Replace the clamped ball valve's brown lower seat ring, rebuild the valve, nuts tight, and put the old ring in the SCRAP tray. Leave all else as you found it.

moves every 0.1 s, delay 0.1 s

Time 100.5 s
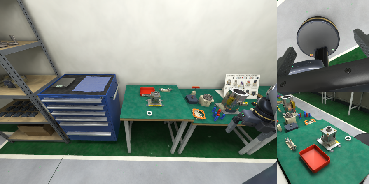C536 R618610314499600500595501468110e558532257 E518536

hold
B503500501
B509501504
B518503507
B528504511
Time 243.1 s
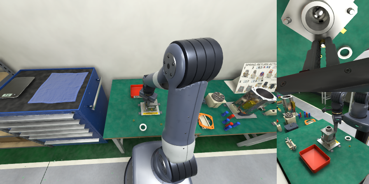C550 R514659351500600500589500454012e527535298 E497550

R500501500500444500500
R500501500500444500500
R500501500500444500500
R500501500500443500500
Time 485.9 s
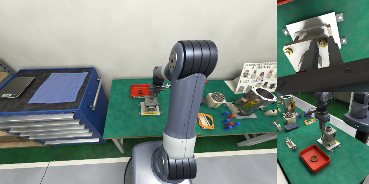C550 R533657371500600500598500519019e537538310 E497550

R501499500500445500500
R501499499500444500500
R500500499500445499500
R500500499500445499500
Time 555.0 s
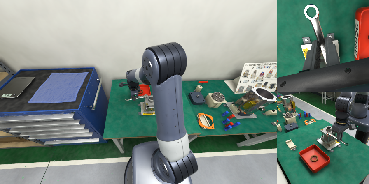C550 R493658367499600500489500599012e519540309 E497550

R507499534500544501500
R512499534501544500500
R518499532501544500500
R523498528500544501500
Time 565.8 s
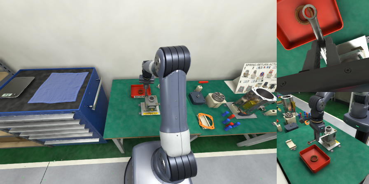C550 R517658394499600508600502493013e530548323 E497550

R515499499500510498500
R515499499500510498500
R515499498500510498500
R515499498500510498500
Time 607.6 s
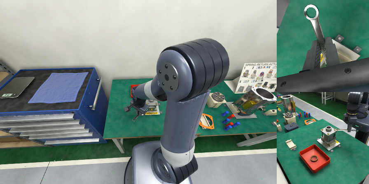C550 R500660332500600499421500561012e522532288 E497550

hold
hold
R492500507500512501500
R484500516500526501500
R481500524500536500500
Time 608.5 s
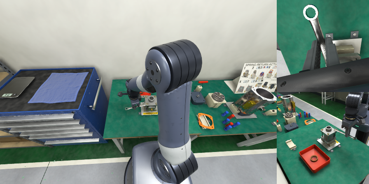C550 R490660347500600499484501599012e517536297 E497550

R505500540501545501500
R512500539502546500500
R518500537502546500500
R525499534502547500500
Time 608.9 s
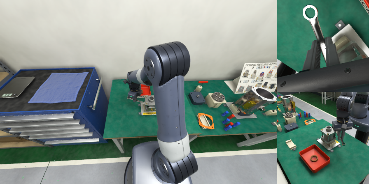C550 R492660362499600499548502588012e516541306 E497550

R529499530502546500500
R531500523502541499500
R529500517502535499500
R525499512502527499500
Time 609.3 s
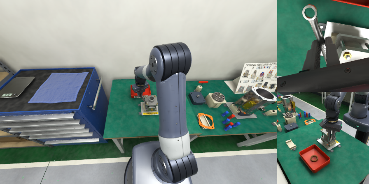C550 R502660372499600499589502545013e520544312 E497550

R520499508502519499500
R514499505501511499500
R510500503
hold
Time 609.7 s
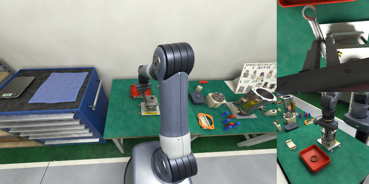C550 R507660374498600499597502526013e523544314 E497550

R508499502502503498500
hold
hold
R505499502501500499500
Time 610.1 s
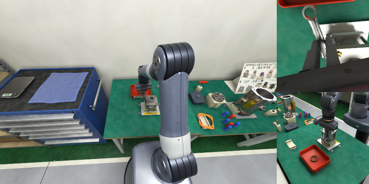C550 R507660374498600500597502526013e523544313 E497550

R503499501501496499500
R500499500501494498500
R498499499501494499500
R498499499501495499500
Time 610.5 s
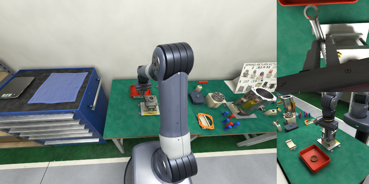C550 R509658375499600500595500532012e526542314 E497550

R500499500
R501499501
R500499502
R499499503
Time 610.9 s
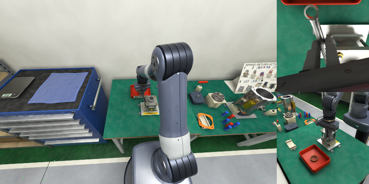C550 R508658375500600501594500534012e525542314 E497550

R498499504
R497499506
R497498506
R498498503
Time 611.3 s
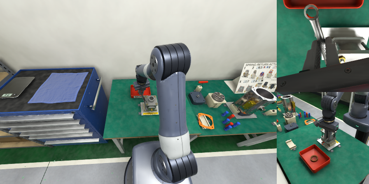C550 R507658378500600501594500534012e525543315 E497550

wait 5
R501499499
hold
hold
R501489498500499501500
R499479496500494500500
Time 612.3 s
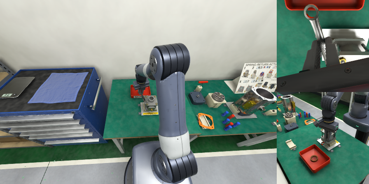C550 R506658378500600501594500535012e524543316 E497550

R490479485500478500500
R480486471499463500500
R475492463499456500500
R473498461500454500500
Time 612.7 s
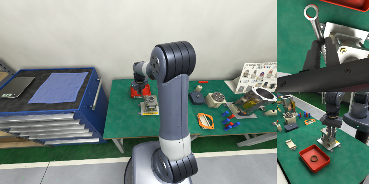C550 R502650372499600500578500562012e524539308 E497550

R474505463500455500500
R479511469500460500500
R488515482499474501500
R497517494499490501500
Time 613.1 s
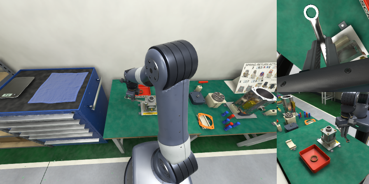C550 R487654355500600500525500597012e516537300 E497550

R501515500
R501510500
R501504500
R501501499
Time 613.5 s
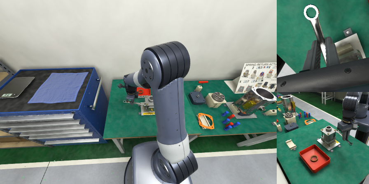C550 R490659355499600499515501599012e518537304 E497550

hold
hold
R501499500
R501497500501500501500
R501496500
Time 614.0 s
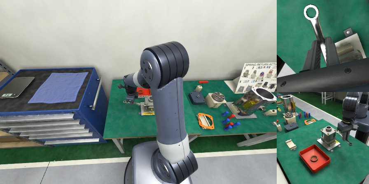C550 R490659355499600500515501599012e518538304 E497550

R503497500500500501500
R504498500
R505499500
R506499500
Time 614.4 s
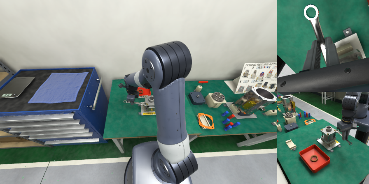C550 R491658355497600500516501599012e519537304 E497550

R506499500
R506499500
R505499500
R504499500
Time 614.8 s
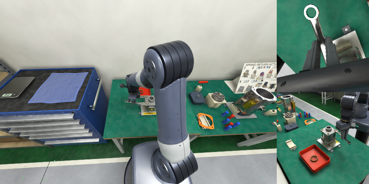C550 R493658355498600500515501599012e520537304 E497550

hold
hold
hold
R502499506500507500500
R504500512500515500500
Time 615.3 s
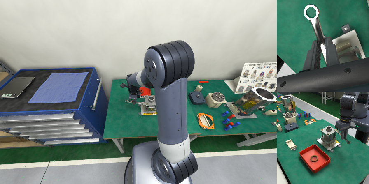C550 R493658356498600500515501599012e520537304 E497550

R504500511500514500500
R504499512502512500500
R503499511503509500500
R503499509
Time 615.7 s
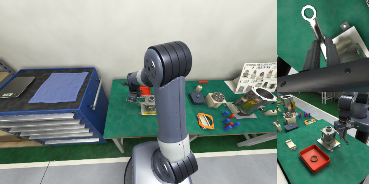C550 R491660357498600498531502595013e516540305 E497550

hold
hold
R503499509502505500500
R504499511502507500500
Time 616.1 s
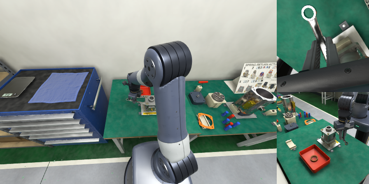C550 R491660358498600498533502594013e516540305 E497550

R505499513502509500500
R505499513503510500500
R506499513503509500500
R506499513503509500500
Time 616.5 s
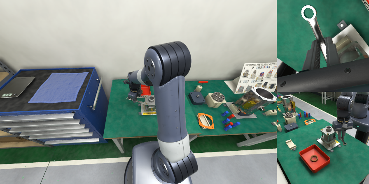C550 R491660360498600498540502591013e517540306 E497550

R506499513503509500500
R507499512502509500500
R507499512502509500500
R507499512503509499500
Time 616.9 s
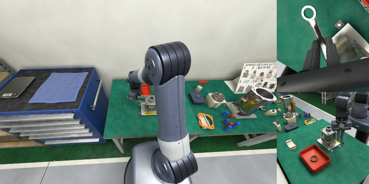C550 R492660362497600498548503587013e517541307 E497550

R508499512503510499500
R508499512502510499500
R508499512502510499500
R509499512503510499500
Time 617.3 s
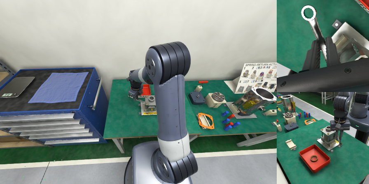C550 R493660363497600498556503583013e518541308 E497550

R509499512503509499500
R509499511502509499500
R510499511502509499500
R510499511502509499500
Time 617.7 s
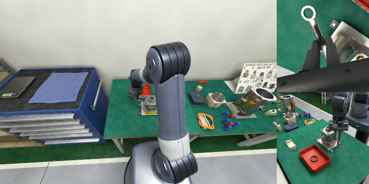C550 R495660365497600499564503577013e518542309 E497550

R510499511503510499500
R511499511503510499500
R511499511502510499500
R512499512502510498500
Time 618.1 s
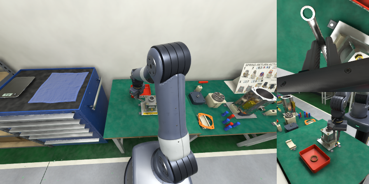C550 R496660367496600499570503571014e519542310 E497550

R501500501501498500500
hold
hold
hold
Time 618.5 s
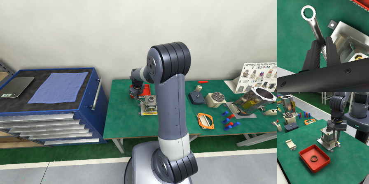C550 R498658367496600498568504573013e522540311 E497550

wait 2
R500498500502494498500
R498498498503488497500
R498498497502491498500
R499498499
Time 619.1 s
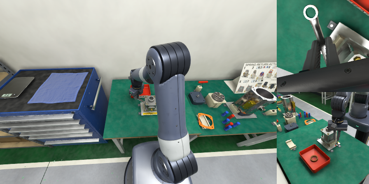C550 R498658367498600500561501579012e521540310 E497550

R499498501
R498498501
R497498502
R495499502
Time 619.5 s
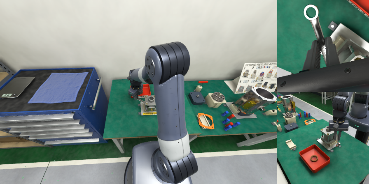C550 R497658367499600501559500581012e521540310 E497550

R494499502
R494499502
R496499502
hold
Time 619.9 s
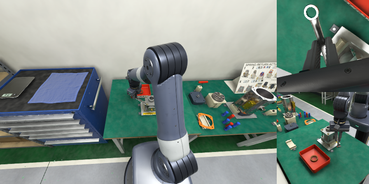C550 R494658368499600501559500581012e519540310 E497550

hold
hold
R501489499
R503479501
R512475510
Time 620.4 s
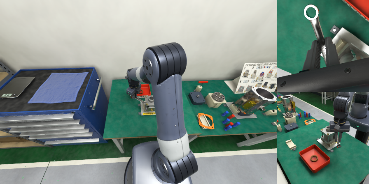C550 R494656368499600501558500581012e520540309 E497550

R522478521
R530487530
R532497532
R527510527
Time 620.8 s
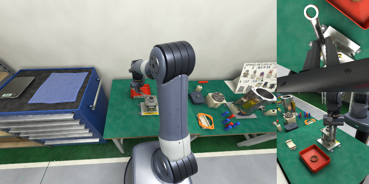C550 R501648376498600501558500581012e524539310 E497550

R520518520501500500500
R511520511
R504517503
R500513499
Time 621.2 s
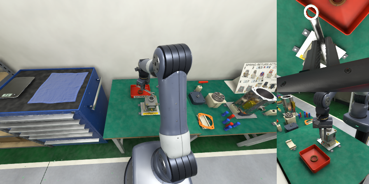C550 R510654386498600501558500581012e527545318 E497550

R500509499
R501505499
hold
hold
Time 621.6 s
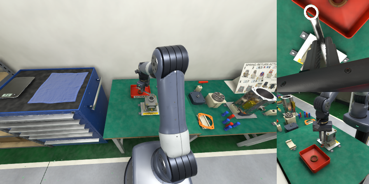C550 R510659386498600501558500581012e526547320 E497550

R500499499
R500497499501501501500
R500496499501501502500
R502496499
R503497498
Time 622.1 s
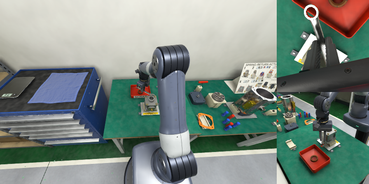C550 R510658386497600502559500581012e527546320 E497550

R504498498
R505499497
R507500497
R506499497
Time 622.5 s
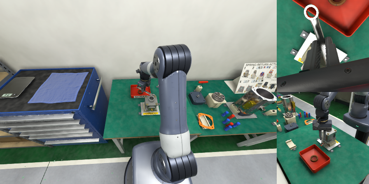C550 R512658385497600502559500581012e528545319 E497550

R505499498
R505499498
hold
R502499499501499500500
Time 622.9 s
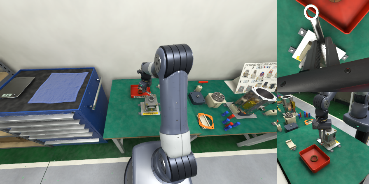C550 R513658384497600502559500581012e528545319 E497550

hold
hold
R508499508500512500500
R516500516500526500500
